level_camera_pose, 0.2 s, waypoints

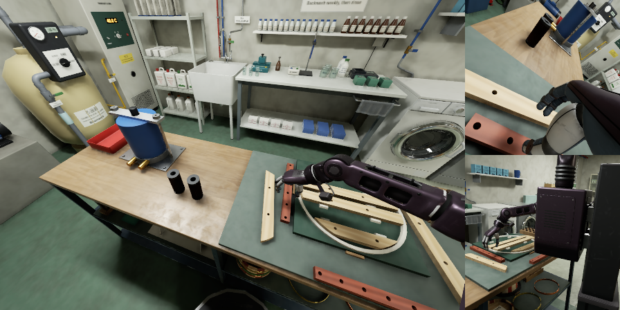R 199 487 323, 1 100 0, -86 0 50, 45, tips 13 11 105, 20 68 106, 5 68 106, -8 33 56, -18 33 50. Base. Head 6 43. Camera 582, 0 68 73, 100 0 0
R550622331501600500414500550045t500500500i500500500m500500500r500500500l500500500 B500500500 E500500

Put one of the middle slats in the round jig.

R542622332500600500406500535045
